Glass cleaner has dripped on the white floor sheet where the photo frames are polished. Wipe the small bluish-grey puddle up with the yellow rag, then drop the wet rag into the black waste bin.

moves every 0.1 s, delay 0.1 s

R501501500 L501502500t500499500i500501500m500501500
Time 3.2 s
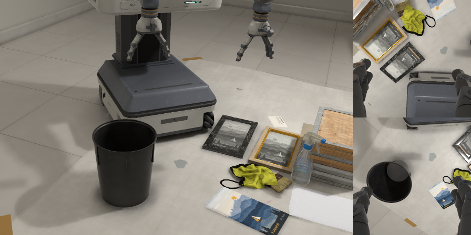C528 R480633612500600500592500540126t500425646i512574647m488574647e473570636 L585639642500600501409501460126t500575645i512426647m488426647e574574663

R495500497 L501503498500502500500t500491500i500509500m500509500
R487498494 L501505495500505500500t500488500i500512500m500512500
R475495490 L501508490500509500500t500489500i500511500m500511500
R465493488 L501511487500513500500t500492500i500511500m500511500
R457491487 L501512484500516500500t500494500i500511500m500511500
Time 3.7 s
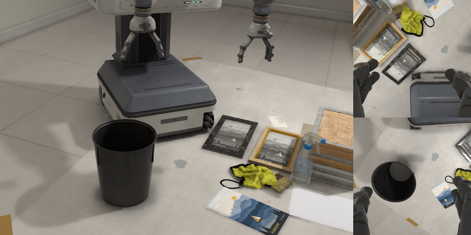C528 R470631609501600500592500540126t500425646i512574647m488574647e465568633 L586642638500600501404501471104t500561646i512440647m488440647e574577660

R452491487 L502513483500517500500t500494500i500511500m500511500
R450491489 L502514483500517500500t500494500i500511500m500511500
R449491492 L502514483500517500500t500493500i500511500m500511500
R449491495 L502513482500517500500t500492500i500504500m500504500
R449491499 L502513482500518501500t500492500i500504500m500504500
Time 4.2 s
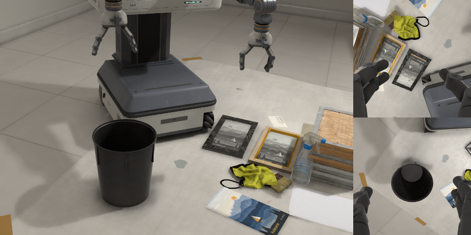C528 R444625605501600500592499540126t500425646i512574647m488574647e445564630 L586648630501600501400501501078t500551646i512456647m488456647e575582651

R449491502 L501514483499518501500t500491500i500503500m500503500
R450491505 L501514483499517500500t500501500
R450491507 L502514483500517500500t500493499i500510499m500510499
R450491509 L502513482500517500500t500498500i500501500m500501500
R450490512 L502514482500517500500t500497500
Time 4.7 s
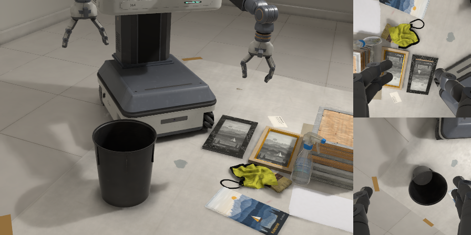C528 R417620608501600499592500540126t500425646i512574647m488574647e425560632 L586654621500600501405500532063t500543646i512463646m488463646e576587642

R451490514 L502514483500517500500t500499500
R453490515 L502514483500517500500
R456491515 L501512484499517500500
R463492513 L501511486499514500500
R471494510 L501509490500510500500
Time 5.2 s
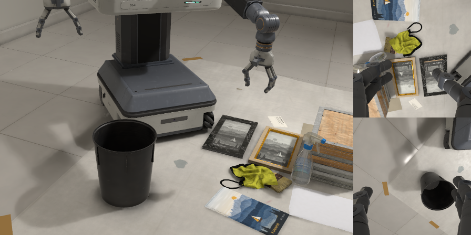C528 R394615616500600499592500540126t500425646i512574647m488574647e406556638 L587660612500600500419500558065t500542646i512460647m488460647e577592634

R483496506 L501506493500506500500
R493499503
hold
L501502500
hold
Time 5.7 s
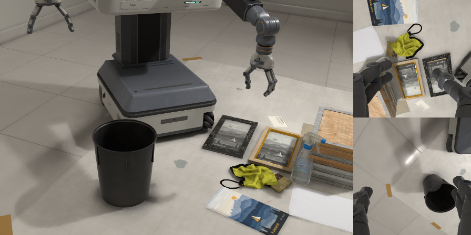C528 R389614618500600500592500540126t500425646i512574647m488574647e403555639 L587661611500600500422500563065t500542646i512460647m488460647e577593633

hold
hold
R502501499 L501503500
hold
hold
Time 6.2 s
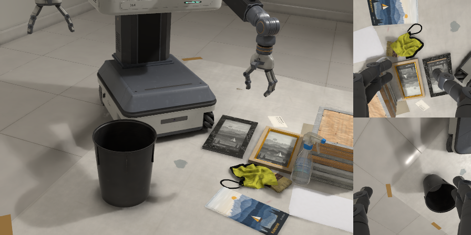C528 R389614618500600500592500540126t500425646i512574647m488574647e403555639 L587662611500600500422500563065t500542646i512460647m488460647e577594633

L501502500
hold
hold
R501503499 L501504500
R501507499e499507499 L501508500e500506500
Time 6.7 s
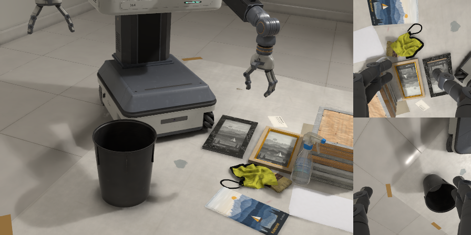C528 R389614618500600500592500540126t500425646i512574647m488574647e403555639 L587662611500600500422500562065t500542646i512460647m488460647e577594633

R501512500e499512499 L500513500e500511500
R501516500e499516499 L500517500e499515500
R501519500e499518499 L500520499e500518499
R501523499e499523499 L501525499e500522500
R501527499e499525499 L501528500e500525500
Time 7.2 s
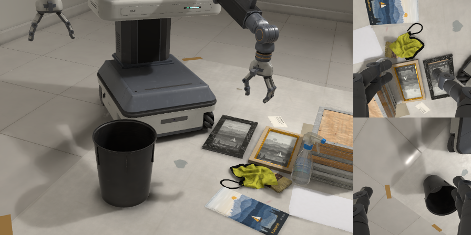C528 R389623618500600500592500540126t500425646i512574647m488574647e403564639 L587671611500600500422500562065t500542646i512460647m488460647e577603633

R501525500e499523499 L501525500e500523500
R501522500e499521500 L500522500e499520500
R501520500e499520499 L500521500e499519500
R500521500e498521499 L500522500e500520500
R501522500e498522499 L501523500e500521500
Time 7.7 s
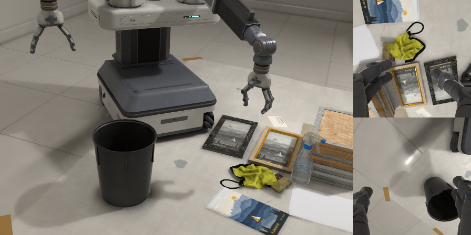C528 R390635618500600500592500540126t500425646i512574647m488574647e403575639 L587682611500600500422500562065t500542646i512460647m488460647e577614633

R501521500e499521499 L501522500e500520500
R501522499e499521499 L501523500e500521500
R500522499e498521499 L500523500e500521500
R500521500e498521499 L500522499e500520500
R501520500e499520499 L500521499e500519500
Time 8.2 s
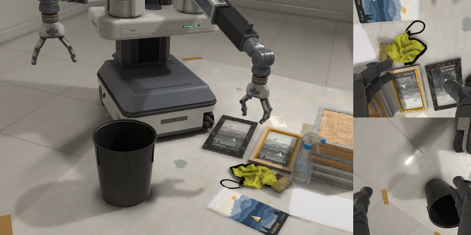C528 R389645618500600500592500540126t500425646i512574647m488574647e403584639 L587692611500600500422500562065t500542646i512460647m488460647e577623633

R501518500e499518499 L500519500e500518500
R501521500e499521499 L500522500e500520500
R500523500e499523499 L501524500e500522500
R501523499e499523499 L501524500e500522500
R501524499e499524499 L501525500e500523500
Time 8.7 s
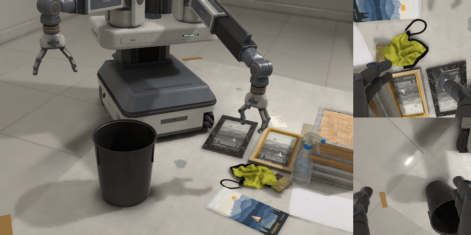C528 R389657618500600500592500540126t500425646i512574647m488574647e403597639 L587704611500600500422500562065t500542646i512460647m488460647e577636633

R501525500e499524499 L500526500e500523500
R500521500e499521499 L500523500e500520500
R500519500e499520499 L500521500e500519500
R501522500e499522499 L500523500e500521500
R501523500e499523499 L500523500e500521500
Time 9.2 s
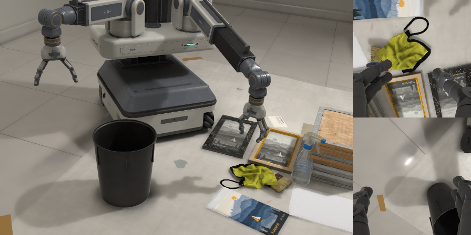C528 R390668618500600500592500540126t500425646i512574647m488574647e403608639 L587716611500600500422500562065t500542646i512460647m488460647e577648633

R501524500e499524499 L500525500e500522500
R500522500e499522499 L500523499e500521500
R500520500e499520499 L501522500e500520500
R500521499e499521499 L501522500e500520500
R501522499e499522499 L500523500e500521500
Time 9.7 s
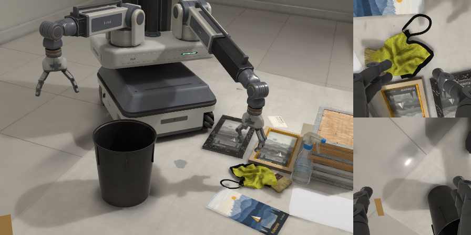C528 R389679618500600500592500540126t500425646i512574647m488574647e403619639 L587727611500600500422500562065t500542646i512460647m488460647e577659633

R501520500e499521499 L500521500e500519500
R501516500e499517499 L500517500e500516500
R500512500 L500513500
R500508500e499507499 L500509500e500507500
hold
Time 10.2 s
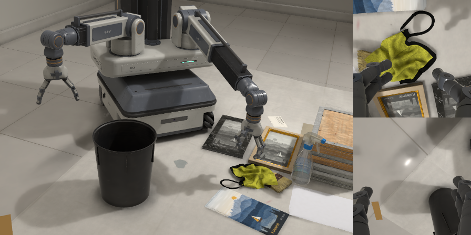C528 R390686618500600500592500540126t500425646i512574647m488574647e403627639 L587734611500600500422500562065t500542646i512460647m488460647e577666633

hold
hold
hold
L500512500
L500524500
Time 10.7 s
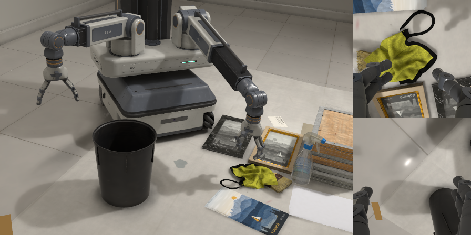C528 R390686618500600500592500540126t500425646i512574647m488574647e403627639 L587735611500600500422500562065t500542646i512460647m488460647e577667633

L500538499
L500546499500501501500
L500545499
L500538500
L500529500
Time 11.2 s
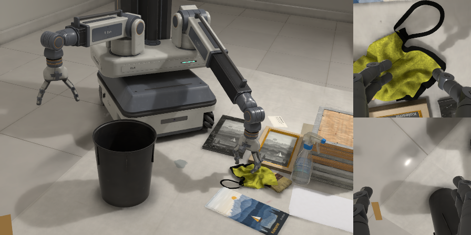C528 R390686618500600500592500540126t500425646i512574647m488574647e403627639 L587755611499600500422499563065t500542646i512460647m488460647e578684631

L500522500
L500512500
hold
L500502500
hold
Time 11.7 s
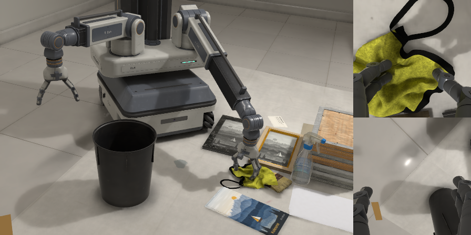C528 R390686618500600500592500540126t500425646i512574647m488574647e403627639 L587760611500600500423499563065t500542646i512460647m488460647e578689631

hold
L500504500
L500507500
L500508500
L500508500
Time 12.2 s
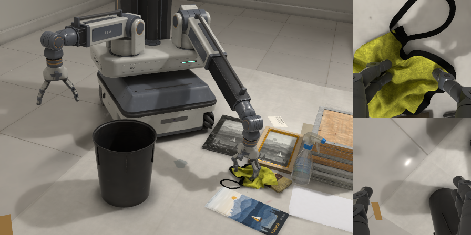C528 R390687618500600500592500540126t500425646i512574647m488574647e403627639 L587762611500600500423499563065t500542646i512460647m488460647e578690631

L500507500
L500507500
L500502500m500499500
hold
Li500499500
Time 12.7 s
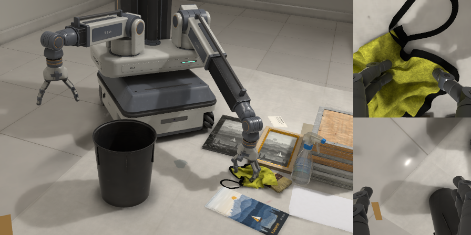C528 R390687618500600500592500540126t500425646i512574647m488574647e403627639 L587763611500600500423500563066t500542646i512460647m488459647e578691631

hold
hold
hold
Lt500495500i500505500m500505500
hold
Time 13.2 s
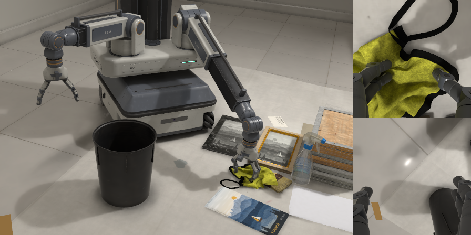C528 R390687618500600500592500540126t500425646i512574647m488574647e403627639 L587763611500600500423500563065t500542646i512460647m488460647e578691631

L500503500t500495500i500505500m500505500
L500504500t500495500i500505500m500505500
Lt500495500i500505500m500505500
Lt500495500i500505500m500505500
Lt500495500i500505500m500505500
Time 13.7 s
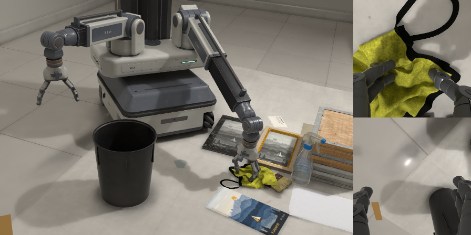C528 R390687618500600500592500540126t500425646i512574647m488574647e403627639 L587763610500600500423500563051t500534646i512466647m488466647e578691631

L500505501t500495500i500505500m500505500
Lt500494500i500505500m500505500
L500504501t500494500i500505500m500505500
Lt500494500i500505500m500505500
Lt500494500i500505500m500505500
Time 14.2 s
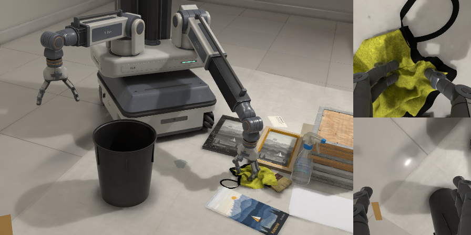C528 R390687618500600500592500540126t500425646i512574647m488574647e403627639 L587763611500600500423500563038t500527646i512472647m488472647e578691631

Lt500494500i500505500m500505500
Lt500494500i500505500m500505500
Lt500494500i500505500m500505500
Lt500494500i500505500m500505500
Lt500494500i500505500m500505500
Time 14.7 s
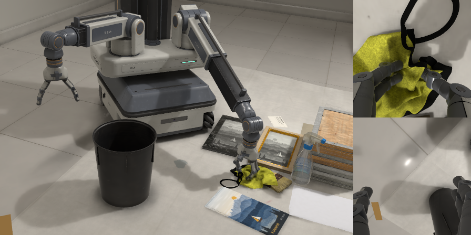C528 R390687618500600500592500540126t500425646i512574647m488574647e403627639 L587763611499600500423499563024t500519646i512479647m488478646e578691631

Lt500494500i500505500m500505500
L500504500t500494500i500505500m500505500
Lt500494500i500505500m500505500
Lt500494500i500505500m500505500
Lt500494500i500505500m500505500
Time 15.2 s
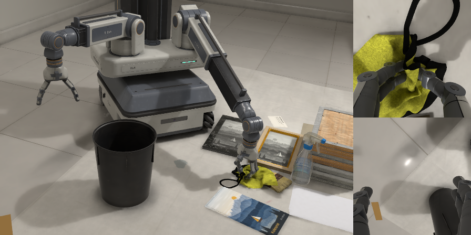C528 R390687618500600500592500540126t500425646i512574647m488574647e403627639 L587763611499600500423499563009t500511646i512486647m488485647e578691631

Lt500494500i500505500m500505500
Lt500494500i500505500m500505500
Lt500494500i500505500m500505500
Lt500495500i500506500m500505500
Lt500499499i500506499m500506499
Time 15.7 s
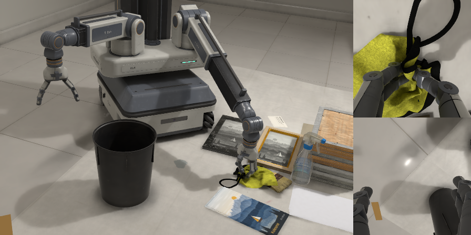C528 R390687618500600500592500540126t500425646i512574647m488574647e403627639 L587763611499600500423499563000t500505647i512491648m488490647e578691631

Li500507499m500507499
L500504500i500503499m500507499
Lm500507499
L499504501t500491496i500507497m500506497
Lt500483492i500513494m500512494
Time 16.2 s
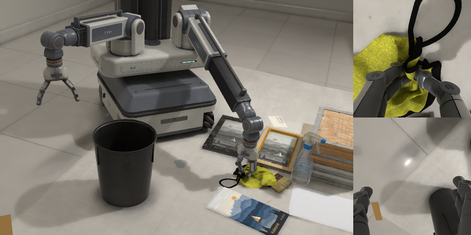C528 R390687618500600500592500540126t500425646i512574647m488574647e403627639 L587763610500600500423500563000t500507646i512493647m488493648e578691631

Lt500476486i500519490m500518490
Lt500476486i500519490
L500504500
hold
hold
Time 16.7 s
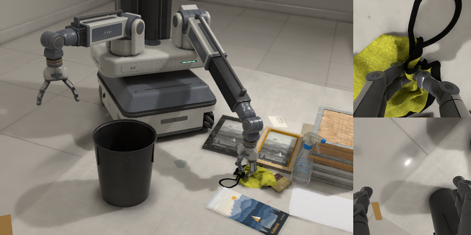C528 R390687618500600500592500540126t500425646i512574647m488574647e403627639 L587763611500600500423500563000t500506646i512494647m488493647e578691631

hold
L500494501500501500500
L500481501
L500465500500502500500
L499454500501503501500
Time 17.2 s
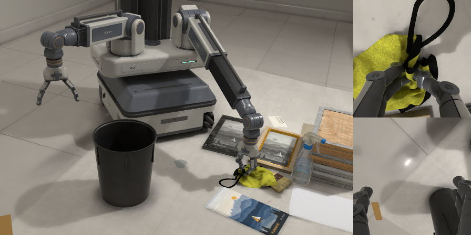C528 R390687618500600500592500540126t500425646i512574647m488574647e403627639 L587755611500600500424500564000t500506646i512494647m488493647e578684632

L497447501501504501500
L494445502501504501500
L484448504501504500500
L473454506501504500500
L460467509502504501500
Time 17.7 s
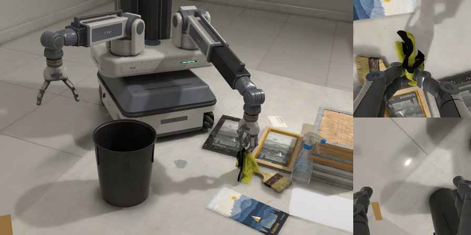C528 R390687618500600500592500540126t500425646i512574647m488574647e403627639 L580727612499600502428499570000t500506646i512494647m488493647e572661634

L451481512502504501500
L445494513501504501500
L443503514501504501500
L443507514501503501500
L443508514501503501500
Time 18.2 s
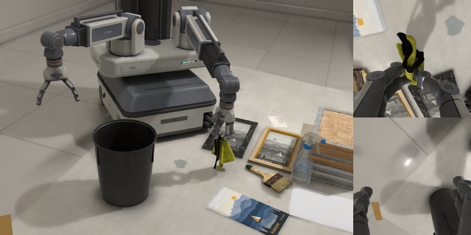C528 R390687618500600500592500540126t500425646i512574647m488574647e403627639 L553723620499600504433497574000t500506646i512494647m488493647e549656642

L443508514501504502500
L444508514501504502500
L446507513501504501500
L449507512501504501500
L459506510
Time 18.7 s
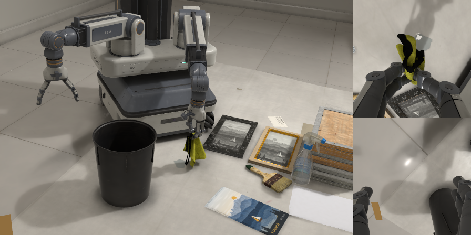C528 R390687618500600500592500540126t500425646i512574647m488574647e403627639 L525726627498600505439495579000t500506646i512494647m488493647e526659648

L471505507501502501500
L485503504
L495502501
hold
hold
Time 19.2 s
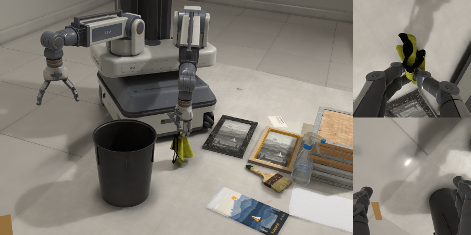C528 R390687618500600500592500540126t500425646i512574647m488574647e403627639 L517727630498600506440494580000t500506646i512494647m488493647e520659650

hold
hold
L500511500
L500523500
L500537499
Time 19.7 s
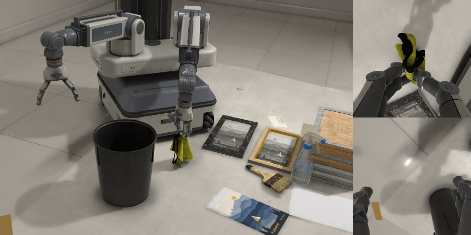C528 R390687618500600500592500540126t500425646i512574647m488574647e403627639 L517731630498600506440494580000t500506646i512494647m488493647e520663650

L500547499500500501500
L501550499
L501547500
L501540500
L500534500
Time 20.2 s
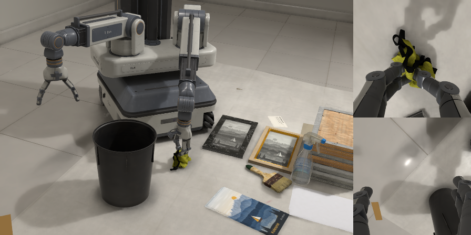C528 R390687618500600500592500540126t500425646i512574647m488574647e403627639 L517754629497600506440493580000t500506646i512494647m488493647e520682648

L500526499
L500519500
L500510500
hold
hold
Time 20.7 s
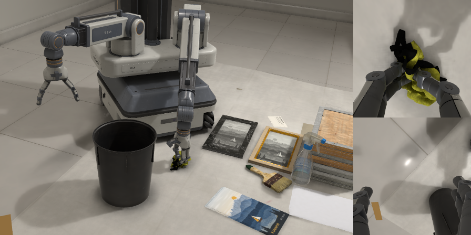C528 R390687618500600500592500540126t500425646i512574647m488574647e403627639 L517762629497600506440493580000t500506646i512494647m488493647e520688647

L501502501
L503503504
L504503508
L500502512
L495502513
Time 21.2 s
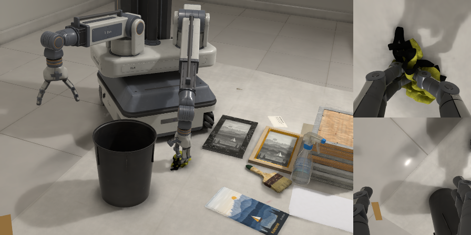C528 R390687618500600500592500540126t500425646i512574647m488574647e403627639 L518762632497600506440494580000t500506646i512494647m488493647e521688650

L488503508
L484503501
L484502492
L489502486
L496502481
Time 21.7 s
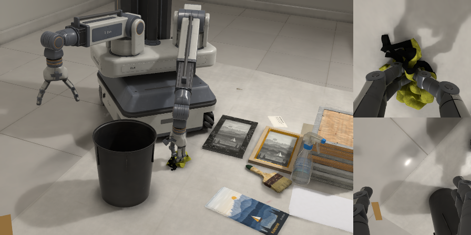C528 R390687618500600500592500540126t500425646i512574647m488574647e403627639 L511762631497600506440494580000t500506646i512494647m488493647e516688649

L503502481
L510502483
L515502487
L518502493
L520502500500499500500
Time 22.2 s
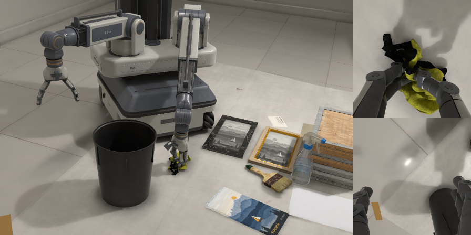C528 R390687618500600500592500540126t500425646i512574647m488574647e403627639 L516762624497600506440493580000t500506646i512494647m488493647e520689642

L519502507
L517503512
L512503518
L507503522
L498503524
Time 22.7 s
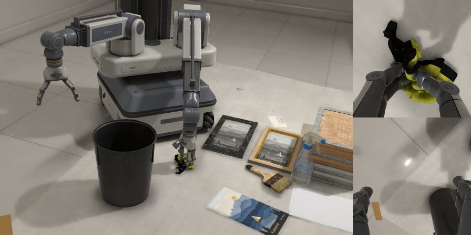C528 R390687618500600500592500540126t500425646i512574647m488574647e403627639 L524762630497600506440493579000t500506646i512494647m488493647e526689648

L490503523
L481503518
L476503512
L472503503
L472503494
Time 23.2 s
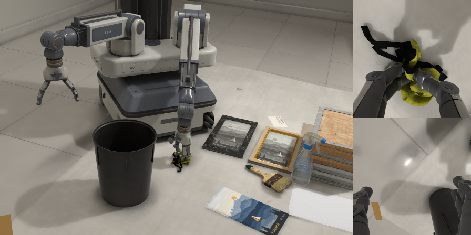C528 R390687618500600500592500540126t500425646i512574647m488574647e403627639 L515762637497600506440494579000t500506646i512494647m488493647e519688655

L476503484
L482503477
L491503471
L501503468
L514502471
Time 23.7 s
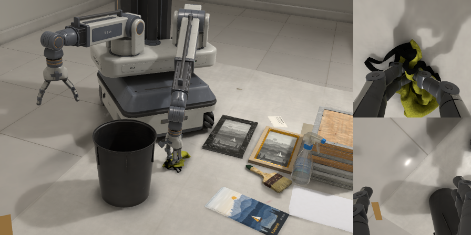C528 R390687618500600500592500540126t500425646i512574647m488574647e403627639 L508762626497600506440493579000t500506646i512494647m488493647e513689643

L523502476
L531503487
L534503499
L532503512
L527503522
